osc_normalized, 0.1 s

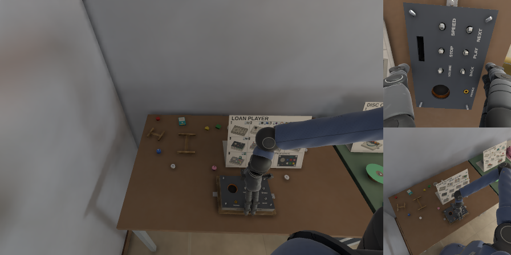R 440 -365 55, 0 -1 -100, -97 25 0, 152, tips 0 -98 173, 15 97 175, -15 98 175. Base. Camera 132 -27 923, 66 -15 -74, -23 -97 0

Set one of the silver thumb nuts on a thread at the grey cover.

[0.000, -0.003, 0.008, 0.000, 0.000, 0.000, -1.00, 0.000, 0.000, 0.000, 0.000, 0.000, 0.000, 0.000, 0.000, 0.000, 0.000, 0.000, 0.000]
